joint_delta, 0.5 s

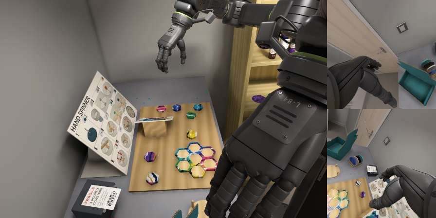R joints -60 66 83 130 85 -78 15, 349 -435 428, 0 0 -100, 100 3 0, 59, tips 13 3 105, 20 74 106, 5 75 105, -9 34 55, -18 33 50. L joints 127 16 -111 89 91 -69 72, 567 5 519, 0 0 -100, -100 0 0, 81, tips 13 10 103, 18 -89 104, 3 -90 105, -11 -90 102, -24 -88 86. Torso joints 937. Base. Camera 708 84 749, -40 -68 -61, -82 57 -10

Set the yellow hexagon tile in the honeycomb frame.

R522380361516438585372497t500502500i500499500m500498500r500500501l500500500 L499500500500499501500500 B500500500
